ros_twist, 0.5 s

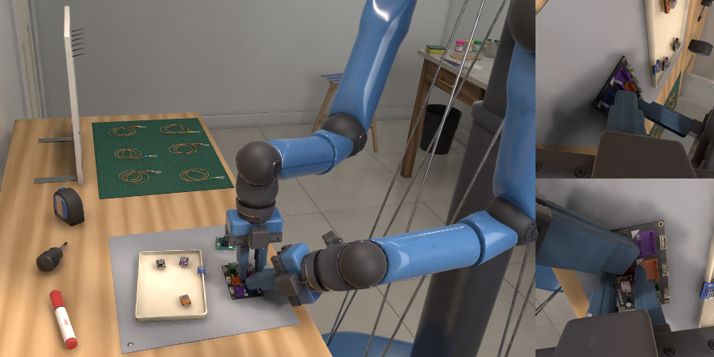R 458 72 826, 0 0 -100, 100 -5 0, 21. L 460 108 828, 58 -62 -53, 36 -40 85, 0. Camera 728 867 1461, -30 -83 -46, -95 30 8

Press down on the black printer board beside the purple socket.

right_twist: {linear: {x: 0.001, y: 0.001, z: 0.030}, angular: {x: 0.00, y: 0.00, z: 0.00}}
right_gripper: {position: 0.021}
left_twist: {linear: {x: 0.000, y: 0.000, z: 0.000}, angular: {x: 0.00, y: 0.00, z: 0.00}}
left_gripper: {position: 0.000}
